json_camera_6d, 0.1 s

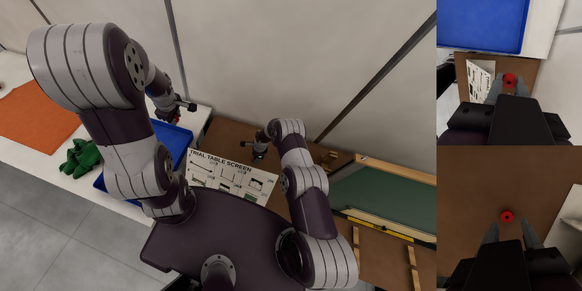R 215 70 996, 1 50 87, 1 87 -50, 50. L -173 -109 676, -4 25 97, 39 -89 24, 29. Base. Camera 1690, 0 -50 -86
{"right": {"position": [0.215, 0.070, 0.996], "rotation": [1.000, -0.011, -0.001, 0.009, 0.866, -0.500], "gripper": 0.050}, "left": {"position": [-0.173, -0.109, 0.676], "rotation": [-0.922, -0.384, 0.060, 0.386, -0.890, 0.241], "gripper": 0.029}, "base": [0.000, 0.000, 0.000]}

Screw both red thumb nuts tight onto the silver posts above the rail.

{"right": {"position": [0.218, 0.076, 1.011], "rotation": [1.000, -0.007, 0.006, 0.009, 0.865, -0.501], "gripper": 0.050}, "left": {"position": [-0.173, -0.109, 0.676], "rotation": [-0.922, -0.384, 0.061, 0.386, -0.890, 0.241], "gripper": 0.000}, "base": [0.000, 0.000, 0.000]}
